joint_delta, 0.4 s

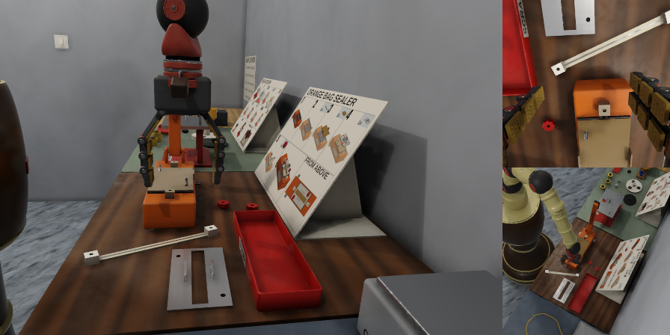R joints 39 22 37 92 0 29 -107, 451 -334 113, 0 0 -100, -93 36 0, 107. Torso joints 259. Base. Camera 242 -908 312, 50 82 -28, 86 -51 5

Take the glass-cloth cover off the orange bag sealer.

R407458517550510477584504 B500500500
